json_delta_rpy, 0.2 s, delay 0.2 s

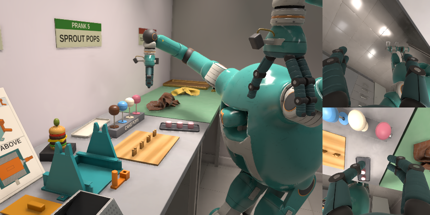R 345 -453 1055, 0 0 -100, -33 -94 0, 50, tips 0 -34 145, 12 33 146, -12 34 147. L 345 398 1166, 0 0 -100, 0 -100 0, 126, tips 0 75 145, 12 -74 147, -12 -74 147. Base. Camera 758 812 1283, -35 -90 -26, -94 35 3

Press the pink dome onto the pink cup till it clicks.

{"done": true}
